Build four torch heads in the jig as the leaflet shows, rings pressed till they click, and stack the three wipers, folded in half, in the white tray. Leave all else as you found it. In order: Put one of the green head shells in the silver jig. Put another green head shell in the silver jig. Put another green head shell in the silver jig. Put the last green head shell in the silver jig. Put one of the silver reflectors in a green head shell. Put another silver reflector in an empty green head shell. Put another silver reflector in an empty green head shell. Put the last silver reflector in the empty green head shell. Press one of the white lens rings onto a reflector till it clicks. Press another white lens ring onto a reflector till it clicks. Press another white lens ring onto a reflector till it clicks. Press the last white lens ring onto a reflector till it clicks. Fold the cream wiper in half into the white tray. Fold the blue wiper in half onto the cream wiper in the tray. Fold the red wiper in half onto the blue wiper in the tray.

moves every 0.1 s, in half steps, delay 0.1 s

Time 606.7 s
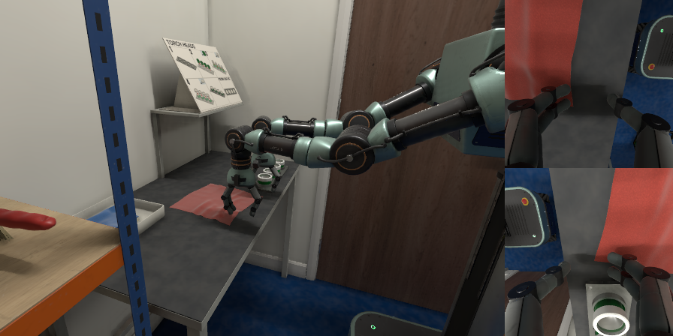C520 R515605488507600497407507535051t500465646i512534646m488534647e590541478 L496605443503600500594497465051t500535646i512466646m488466647e562541403

R490482516502500507500 L500482508
R498490508503500505500 L503490505
R501494502
R504498499500500500500
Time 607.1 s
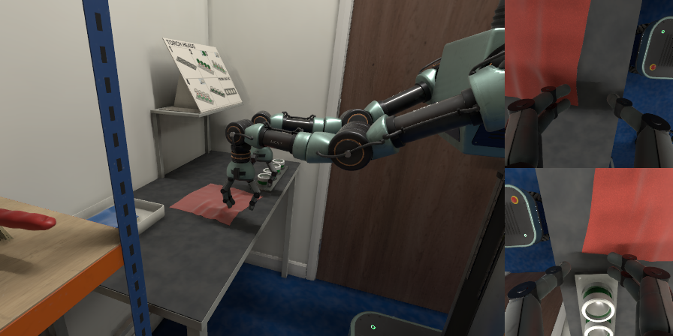C520 R512601492501600500406501535051t500465646i512534646m488534647e590540479 L495602446502600500594498465051t500535646i512466646m488466647e562539404

hold
hold
L502496499 B504503498
R502498499 B514510492
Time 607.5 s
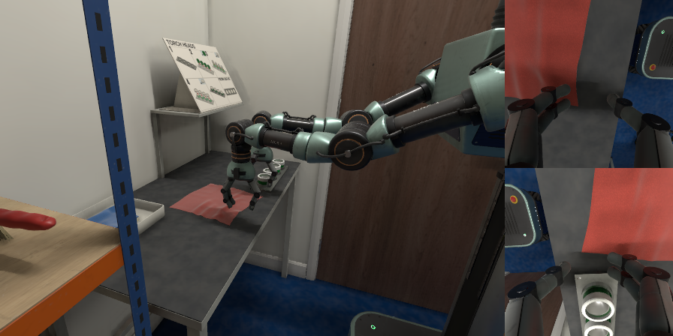C520 R512601492501600500406501535051t500465646i512534646m488534647e590540479 L495602446502600500594498465051t500535646i512466646m488466647e562540404

B527519485
L495504497500500500500 B538527480
B544532477
B545533476
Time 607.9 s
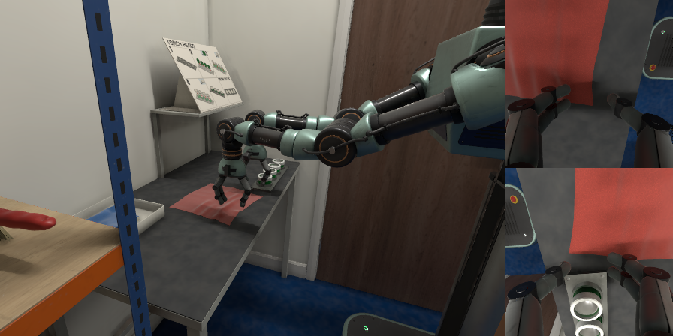C520 R503601495501600500408501539051t500465646i512534646m488534647e580539479 L485601449501600499592499461051t500535646i512466646m488466647e549539405

B543531477
B536526480
B527519485
B515510492
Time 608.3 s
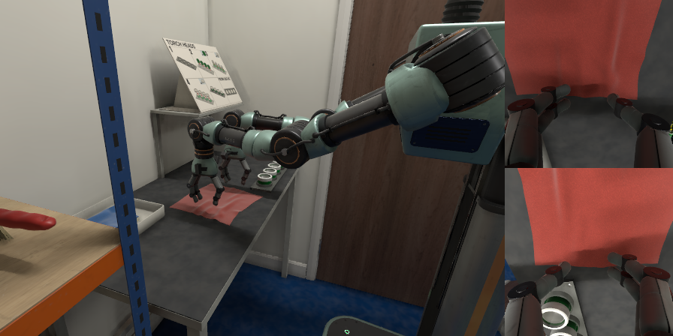C520 R486602498502600500411502545051t500465646i512534646m488534647e563540477 L464602454502600499589498455051t500535646i512466646m488466647e527540406

hold
hold
hold
hold
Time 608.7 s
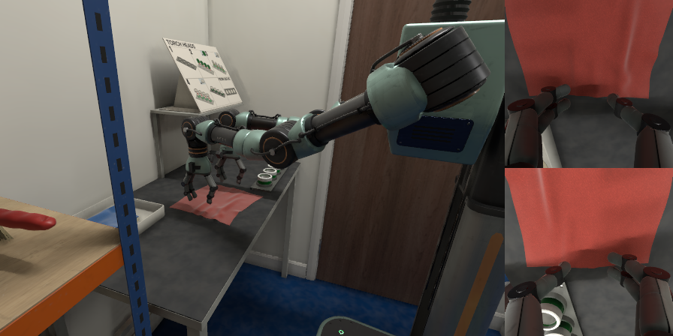C520 R483601500501600500411501546051t500465646i512534646m488534647e560541478 L461601456502600499589498454051t500535646i512466646m488466647e523540407

hold
hold
hold
hold
